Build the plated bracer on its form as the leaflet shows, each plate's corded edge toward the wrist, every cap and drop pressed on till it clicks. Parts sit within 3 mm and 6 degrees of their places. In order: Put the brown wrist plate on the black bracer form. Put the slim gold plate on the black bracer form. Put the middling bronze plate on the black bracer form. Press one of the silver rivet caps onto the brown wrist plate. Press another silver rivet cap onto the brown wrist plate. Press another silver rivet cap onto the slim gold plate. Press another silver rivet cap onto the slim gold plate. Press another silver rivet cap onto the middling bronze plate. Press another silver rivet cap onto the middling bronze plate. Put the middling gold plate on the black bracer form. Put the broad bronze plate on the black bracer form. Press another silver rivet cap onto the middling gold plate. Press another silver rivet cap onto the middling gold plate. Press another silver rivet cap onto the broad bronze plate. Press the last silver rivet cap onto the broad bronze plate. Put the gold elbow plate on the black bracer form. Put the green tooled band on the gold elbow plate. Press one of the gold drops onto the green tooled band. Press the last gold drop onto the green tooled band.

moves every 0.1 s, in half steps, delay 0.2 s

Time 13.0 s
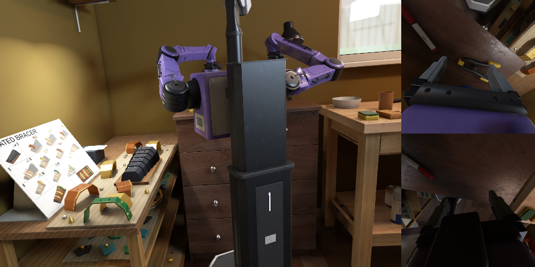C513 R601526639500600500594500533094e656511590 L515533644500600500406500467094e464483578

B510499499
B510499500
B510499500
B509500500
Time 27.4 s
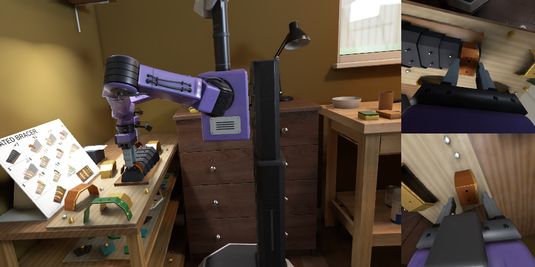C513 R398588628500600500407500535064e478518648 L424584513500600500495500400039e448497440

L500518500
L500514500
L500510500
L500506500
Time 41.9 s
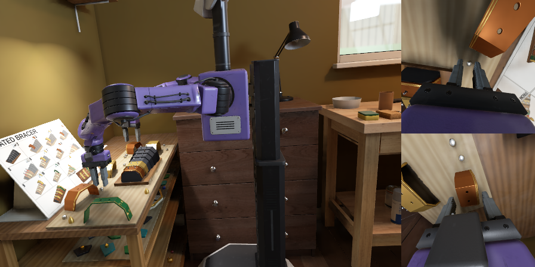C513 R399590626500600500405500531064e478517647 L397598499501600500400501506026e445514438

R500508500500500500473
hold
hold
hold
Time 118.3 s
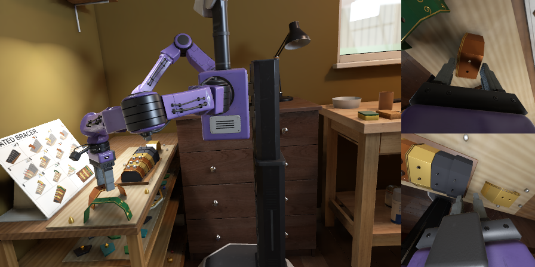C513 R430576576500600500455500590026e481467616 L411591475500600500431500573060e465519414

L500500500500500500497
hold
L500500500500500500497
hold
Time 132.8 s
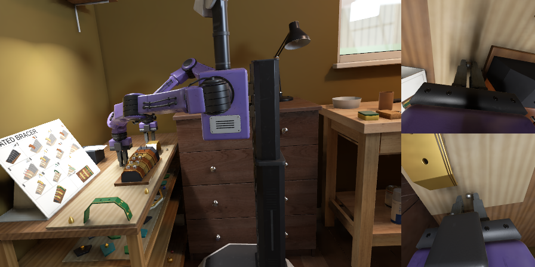C513 R421599634500600500400500505026e489496651 L400603566500600500600500494013e441526496

hold
L501500498500500500490
hold
L501498498
L500492500
L500480500
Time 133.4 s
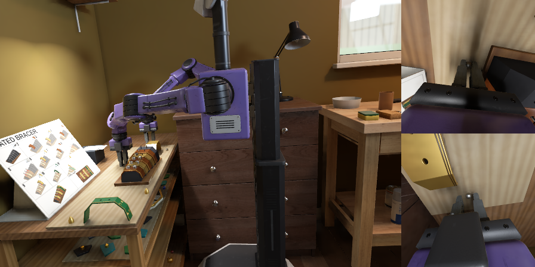C513 R421599634500600500400500505026e489496651 L400603565500600500600500494013e441525496

L503452497
L509424492
L521400482
L537388470
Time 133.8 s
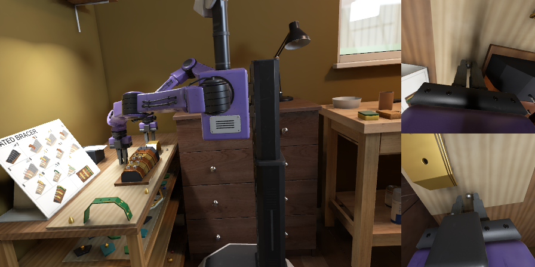C513 R421599634500600500400500505026e489496651 L401598565499600500600501495013e440522494

L560396453
L580412438
L597438425
L606458417
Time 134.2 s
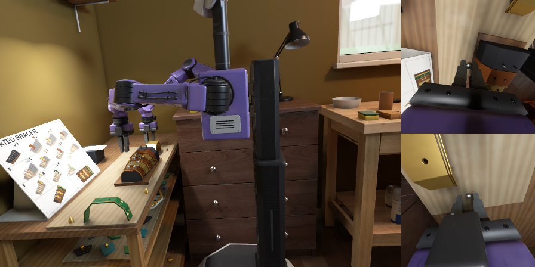C513 R421599634500600500400500505026e489496651 L408581559499600500600501494013e438510482

L603476420
L589488431
L565502450e503500446
L540512469
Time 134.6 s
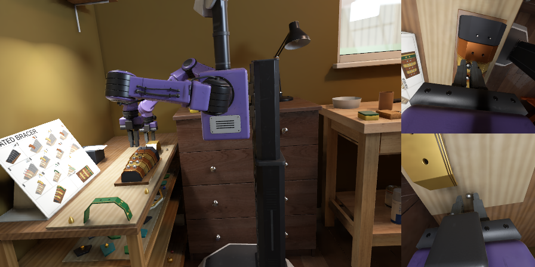C513 R421598634500600500400500505026e489496651 L424576548499600500600501494013e439504466

L520520485
L508522494
L503518499
L501512498
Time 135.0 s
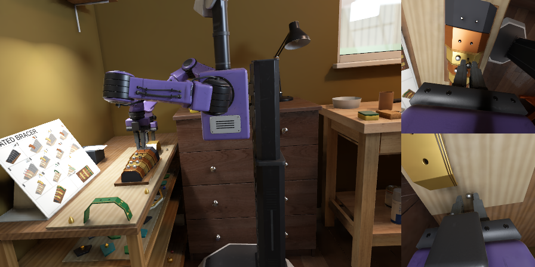C513 R421599634500600500400500505026e489496651 L429578544500600500600500495013e439506462

hold
hold
L500500500
hold
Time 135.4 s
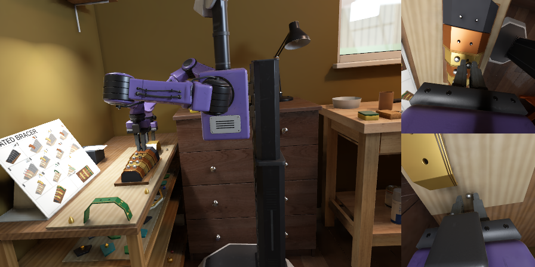C513 R421599634500600500400500505026e489496651 L429580544500600500600500494013e439507462

hold
R499510497 L499508502
R497520495e492514499 L497516501500498500500
R497524495 L497522501
R499522497 L498524499
R501516498 L500524500
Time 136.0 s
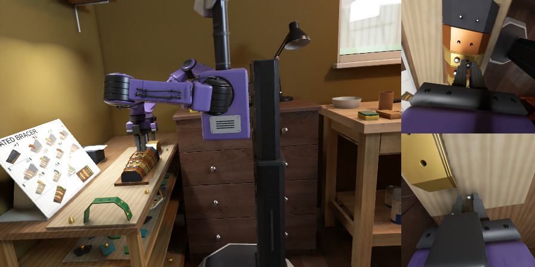C513 R421601633500600500400500505026e488498651 L429581544500600500600500495013e438508463

R501510498 L502526501
L500520500
hold
L500506500
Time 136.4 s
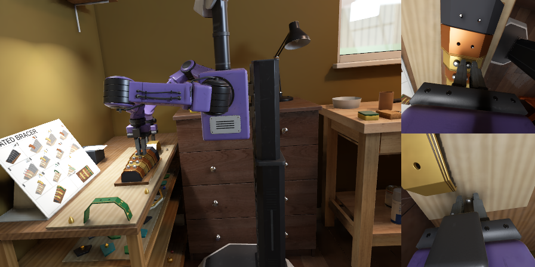C513 R421603633500600500400500505026e487499651 L429584544500600500600500496013e438509463

L500500500
L500498500
hold
hold
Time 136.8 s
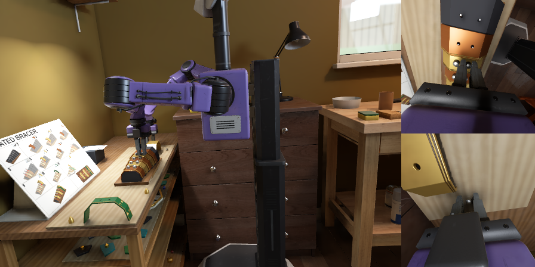C513 R421603633500600500400500505026e487499651 L429584544500600500600500495013e438509463

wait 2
R500500500500500500483 L500498500500500500510
L500498500500500500505
hold
R500500500500500500495
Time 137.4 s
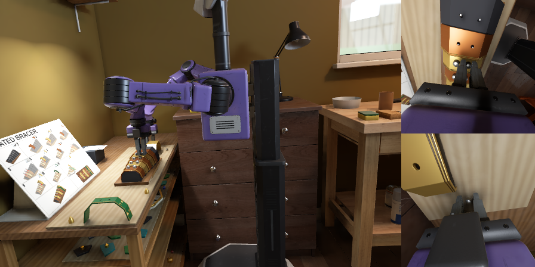C513 R421603633500600500400500505012e487499651 L429584544500600500600500495022e438509463

hold
hold
R500496500 L500496500
R500488500 L500488500
R501464498 L499470496500498500500
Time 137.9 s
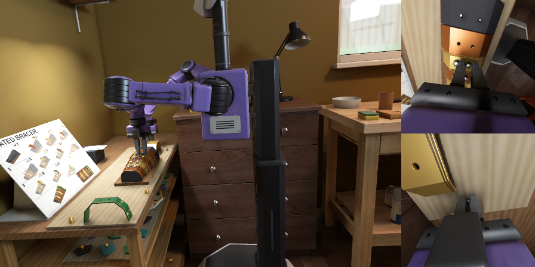C513 R421603633500600500400500505013e487499651 L429584544500600500600500495018e438509463

R500434494 L500448487500496500500
R501408479 L499438466500486500512
R500394456e523452493 L494444435500472500500
R502404425 L491464402500456500523
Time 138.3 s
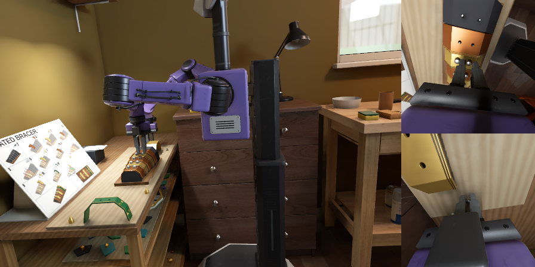C513 R421597633500600500400500506013e490495651 L429579543500600500600500497018e439506461

R500424392 L487484375500444500500
R500448369 L486500360500438500500
R500466356e456458443 L486508352500434500500
R501476351e449464437 L487510350498432499500
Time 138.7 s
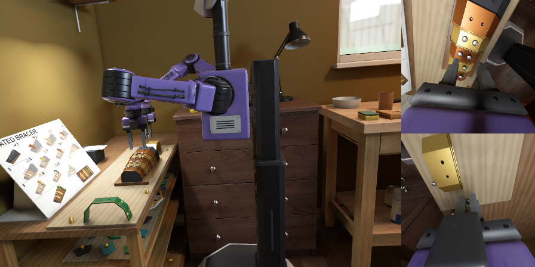C513 R421582621500600500400500506013e489487647 L428573528499600500598501520043e444504444

R502480349e448468430 L487510350499432497500
R501482346e446470423 L487510350498432499500
R501482346e446474415 L486510348498432499500
R501482344e448478411 L486510348498432499500
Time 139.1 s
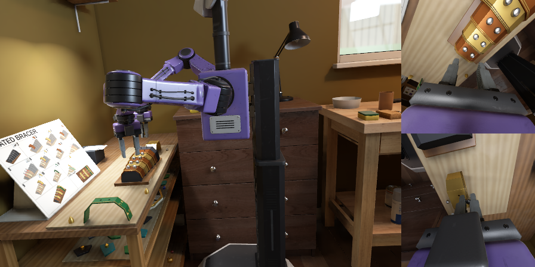C513 R422578597500600500400500506013e481481635 L426575504500600500584500554043e456507424

R501482344e451482406 L488512348498432499500
R501486353 L487512350498432499500
R501490365498498499500 L487512350498432499500
R500496392 L487512350498432499500
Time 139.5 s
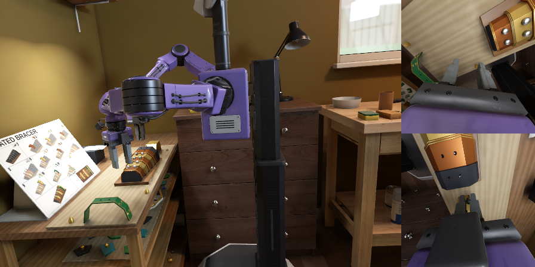C513 R422575573500600501400500506013e473477620 L424576480500600500559500581043e472512410

R501506427 L486512352498434499500
R501516460 L488514367498440499500
R501522484 L490518391498452499500
R499520496 L494524424498466499500
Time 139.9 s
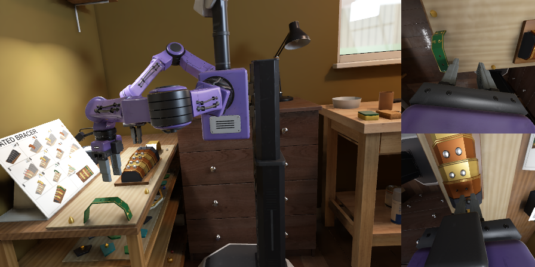C513 R422575556500600500400500505013e469477610 L422578457500600500526500597043e487517402

R500514500 L496530456498480499500
R500508500 L499528478
L499520491
hold
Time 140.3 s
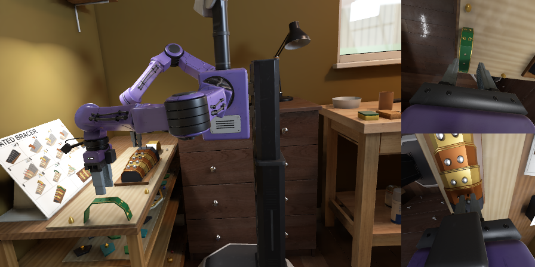C513 R423578555500600500400500505013e468479609 L421582445500600500507500600043e492520401

hold
L500502500
hold
hold
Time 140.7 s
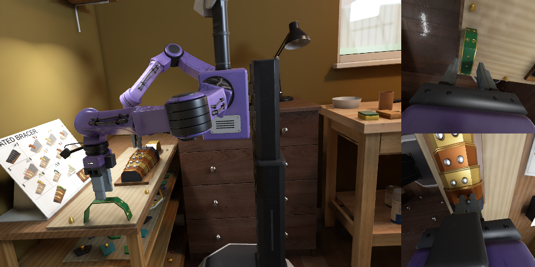C513 R423578555500600500400500505013e468479609 L421584444500600500506500600043e492520401

hold
R500508500
R502516501
R502522501
R502522501
R500524500
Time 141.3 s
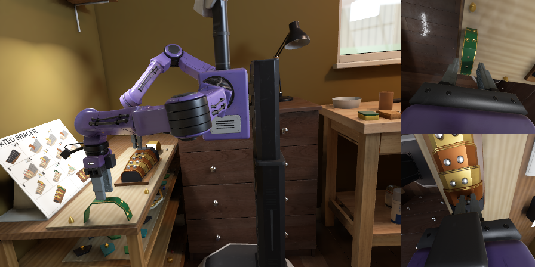C513 R423580555500600500400500505013e468479609 L421584444500600500506500600043e492520401

R500524500
R500520500
R500514500e495510503
R499506502
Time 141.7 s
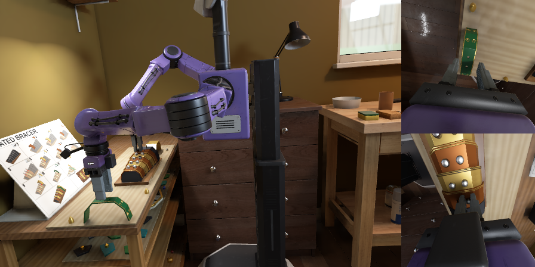C513 R423583555500600500400500505013e467480608 L421584444500600500506500600043e492520401

R499500502500502500500
R499498502
hold
hold
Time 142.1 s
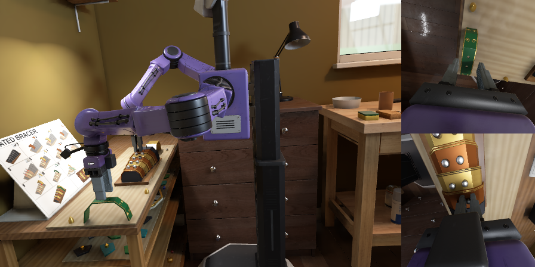C513 R423583555500600500400500505013e467481609 L421584444500600500506500600043e492520401

hold
R499498502500500500510
R500498500500500500505
hold
hold
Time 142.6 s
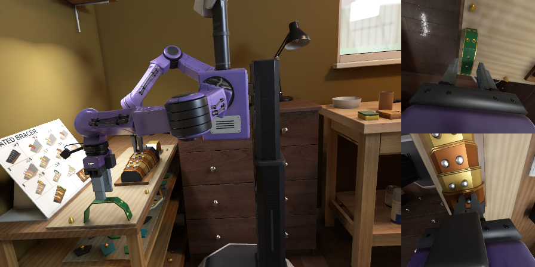C513 R423583555500600500400500505022e467481609 L421584444500600500506500600043e492520401

R500494500
R500484500
R503466505
R506442515
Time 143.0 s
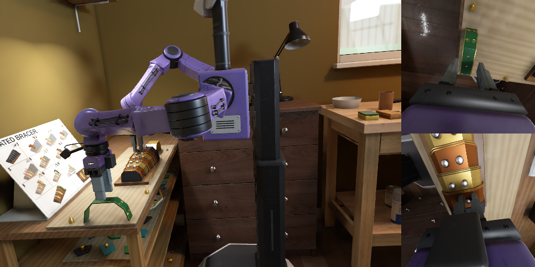C513 R423582555500600500400500506018e467480609 L421584444500600500506500600043e492520401

R515434537500500500508
R528446568e550468565
R543468599e559478587
R552490623e568488601
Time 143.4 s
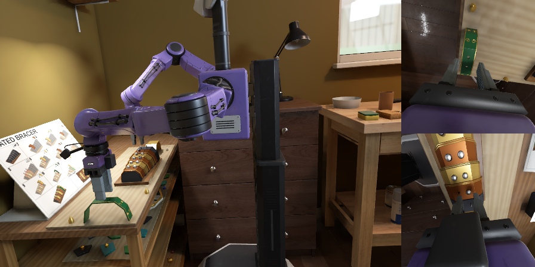C513 R425573559500600500400500506026e472475614 L421584444500600500506500600043e492520401

R556502635e576496606
R559508640e585504606
R561510640e592512604
R562512643e599522601
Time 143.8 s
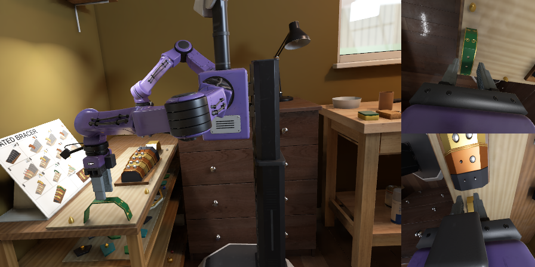C513 R432572580500600499400500506026e484474631 L421584444500600500506500600043e492520401

R561518639e601532595
R559528634e598542586
R551552612e574548569
R538580587e540552551
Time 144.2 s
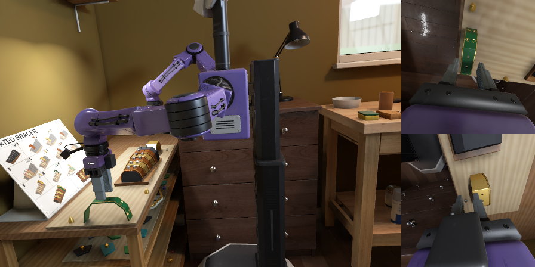C513 R441574602499600499400499506026e500478647 L421584444500600500506500600043e492520401

R527600558e501550530
R515606532e474544515
R508594515e465534505
R504572506e466526499
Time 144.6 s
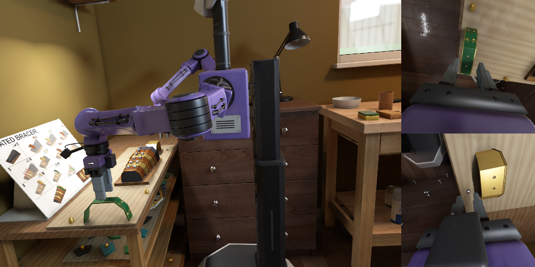C513 R446588613500600499400500506026e503486654 L421584444500600500506500600043e492520401

R503548503
R501528503
R500514500
hold
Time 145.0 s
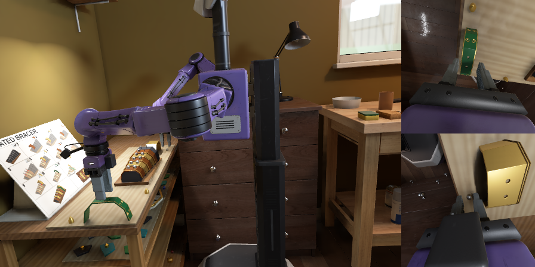C513 R446598614500600500400500506026e498490654 L421584444500600500506500600043e492520401

hold
hold
R499512497
R499522496
R499528496
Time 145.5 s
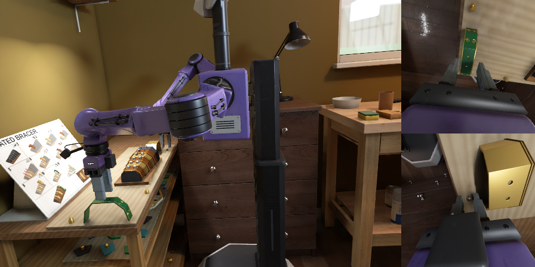C513 R446598614500600500400500506026e498490653 L421584444500600500506500600043e492520401

R499526497
R498518499
R499512502
hold
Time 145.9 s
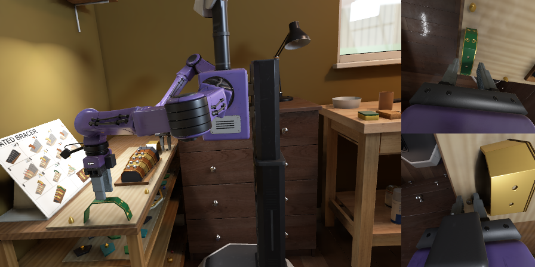C513 R446602613500600500400500506026e495491652 L421584444500600500506500600043e492520401

hold
R500500500
R500500500500500500483
hold
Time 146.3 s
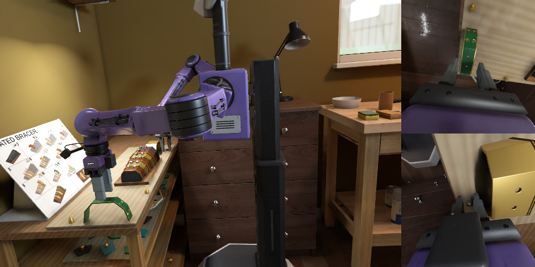C513 R446604614500600500400500506026e494492652 L421584444500600500506500600043e492520401

hold
hold
R500498500
R500492500
R501480498500500500490
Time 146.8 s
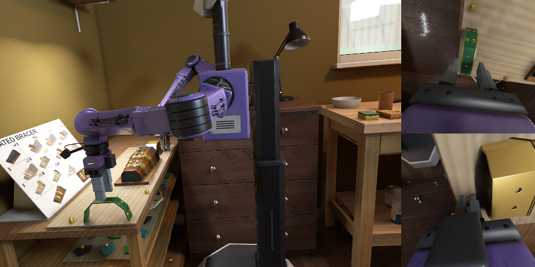C513 R446603614500600500400500506013e494492652 L421584444500600500506500600043e492520401

R501454498e527484507
R501424498e544474508
R499394496e555464506
R498376487e554454497
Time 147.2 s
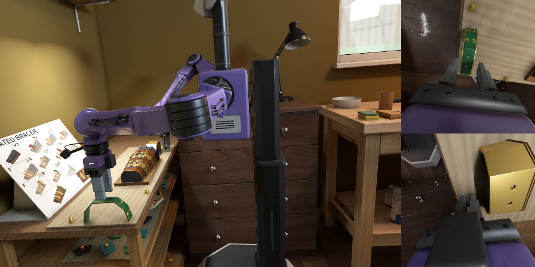C513 R446597614500600500400500506013e498489653 L421584444500600500506500600043e492520401

R490380467e531450483
R484398442
R474430413
R466458387
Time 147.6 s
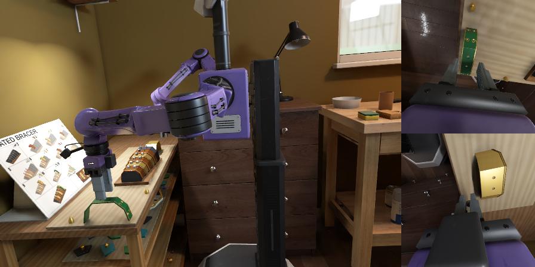C513 R445579609500600500400500506013e504482652 L421584444500600499506501600043e492520401

R462480369e409462419
R460492360e403472411
R460496356e407482406
R460500354e412488399
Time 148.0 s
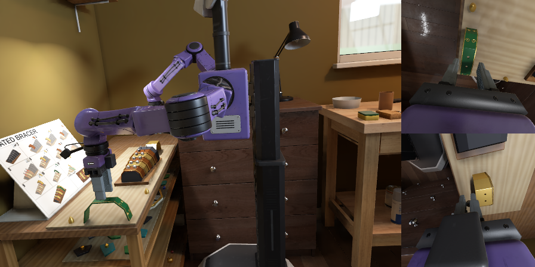C513 R439574591500600501400500506013e492475639 L421584444500600499506501600043e492520401

R460500354e419496395
R462500356e426502395
R465502370e437508405
R470506389e448514417
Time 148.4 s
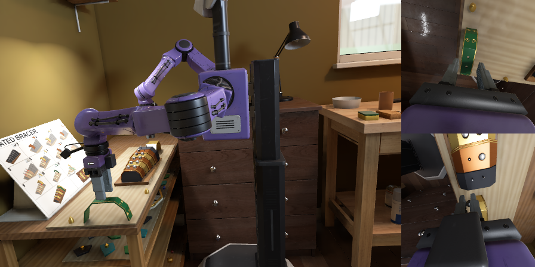C513 R433573568501600501400500506013e478473622 L421584444500600499506501600043e492520401

R480514422
R486520453
R492524478
R497522491
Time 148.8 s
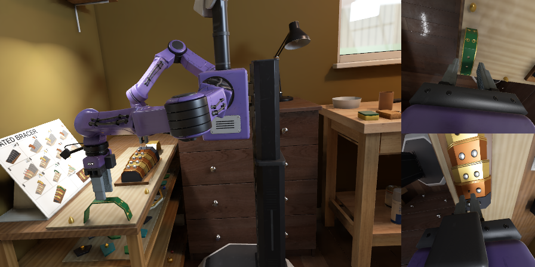C513 R430575554501600500400501506013e472475611 L421584444500600500506500600043e492520401

R499516497
R500510500
R500506500
hold
